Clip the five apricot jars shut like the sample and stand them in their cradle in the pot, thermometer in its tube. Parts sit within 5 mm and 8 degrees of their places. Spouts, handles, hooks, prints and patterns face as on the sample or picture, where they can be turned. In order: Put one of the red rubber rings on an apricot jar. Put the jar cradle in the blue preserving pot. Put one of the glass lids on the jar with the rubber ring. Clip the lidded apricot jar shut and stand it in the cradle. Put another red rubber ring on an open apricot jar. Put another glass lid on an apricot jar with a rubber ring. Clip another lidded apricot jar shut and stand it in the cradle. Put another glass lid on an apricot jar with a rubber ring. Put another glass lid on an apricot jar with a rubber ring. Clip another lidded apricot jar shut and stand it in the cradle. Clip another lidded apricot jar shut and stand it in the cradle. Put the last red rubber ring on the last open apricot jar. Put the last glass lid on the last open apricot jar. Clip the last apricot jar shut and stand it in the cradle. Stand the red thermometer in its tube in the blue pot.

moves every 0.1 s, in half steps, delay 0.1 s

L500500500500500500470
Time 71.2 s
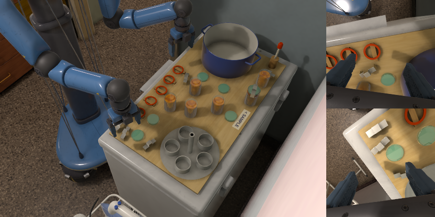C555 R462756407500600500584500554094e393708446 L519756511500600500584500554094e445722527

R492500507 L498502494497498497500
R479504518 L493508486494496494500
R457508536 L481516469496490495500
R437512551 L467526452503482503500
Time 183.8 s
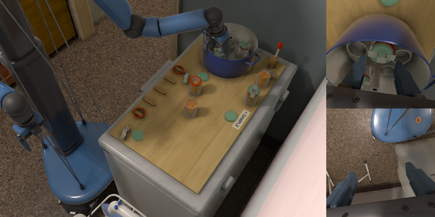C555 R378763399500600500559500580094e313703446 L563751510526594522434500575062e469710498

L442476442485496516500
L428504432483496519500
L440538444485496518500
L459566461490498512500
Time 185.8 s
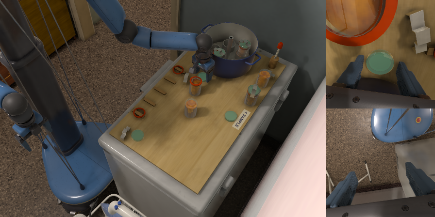C555 R378763399500600500559500580094e313703446 L545781493509599509431499573064e461714495

hold
hold
L500500500498500500460
L500500500498500500460
L500500500500500500460
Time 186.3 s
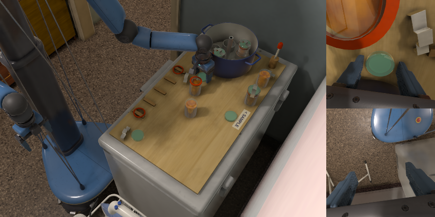C555 R378763399500600500559500580094e313703446 L545782493509599508431500573064e461714496

L500498500500500500460
L500496498500500500490
L500480498500500500490
L498460498500500500490
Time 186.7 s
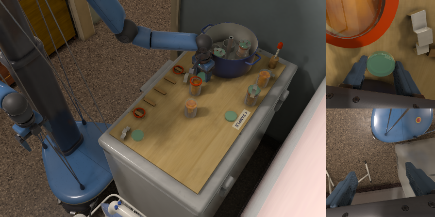C555 R378763399500600500559500580094e313703446 L545782493509599508431500573052e461714496

L494434490500504500500
L489416478500510500500
L479412459500518500500
L472420445500526502500
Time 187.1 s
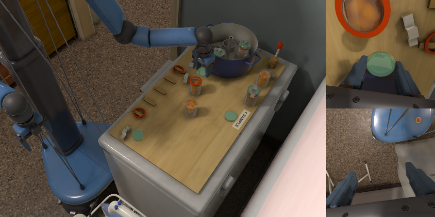C555 R378763399500600500559500580094e313703446 L544769490510599508434500575052e459714495

L466444433502532502500
L462470427500534502500
L468488439500528500500
L479494459500518500500
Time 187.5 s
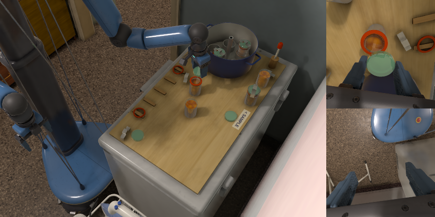C555 R378763399500600500559500580094e313703446 L537756476511599506453500588052e455716491

L491498480
hold
L500500500
hold
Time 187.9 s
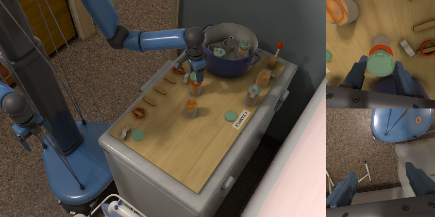C555 R378763399500600500559500580094e313703446 L534755471511599505460499592052e453716490

L500500500500502500500
L500510500
L500518500
L500520500
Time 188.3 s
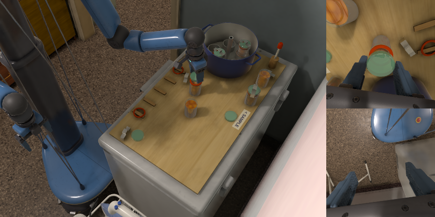C555 R378763399500600500559500580094e313703446 L534756471511599505461499592052e453716490

L500520500
L500516500
L500514500
hold
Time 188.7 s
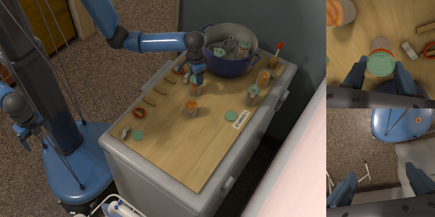C555 R378763399500600500559500580094e313703446 L534761471511599505461500592052e452717490

hold
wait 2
L500500500500500500512
hold
hold
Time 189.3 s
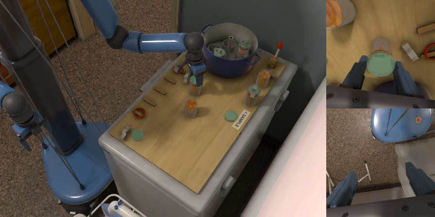C555 R378763399500600500559500580094e313703446 L534762471511599505461499592052e452717490

hold
hold
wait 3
L496480498
L488464496500504500500
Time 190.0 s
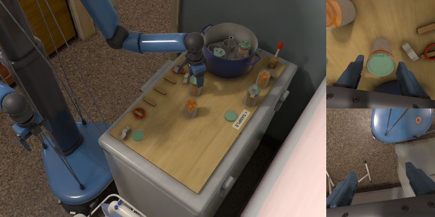C555 R378763399500600500559500580094e313703446 L534762471511599505461499592064e452717490

L466464485498514502500
L443476474498522504500
L423496463500530504500
L409514457500536506500
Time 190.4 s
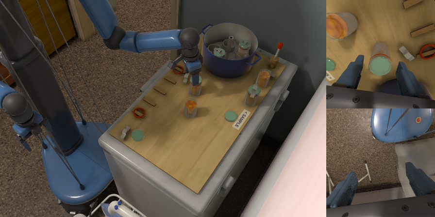C555 R378763399500600500559500580094e313703446 L527755467510599503469500595064e448718491

L403526455500538506500
L405532457498538506500
L407534457498538506500
L407534457500538506500
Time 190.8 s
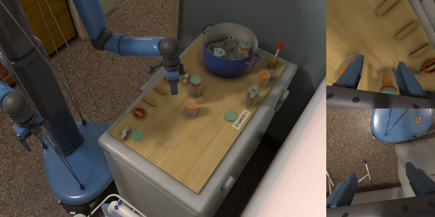C555 R378763399500600500559500580094e313703446 L507760458507600501497500600064e434721493

L405534457502538506500
L407534459500536506500
L411532459500534506500
L419528463500532506500
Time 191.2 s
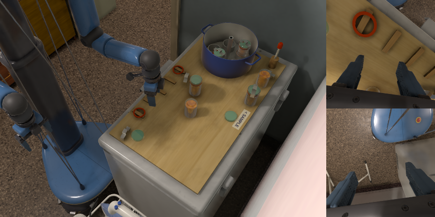C555 R378763399500600500559500580094e313703446 L486767449503600500526499597064e423722499

L439522472500526504500
L459516483500516504500
L480508489500508502500
hold
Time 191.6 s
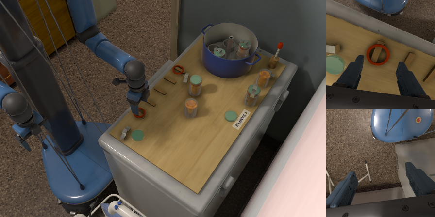C555 R378763399500600500559500580094e313703446 L472772442500600500544500590064e420722502

hold
hold
L500516500
L500532500
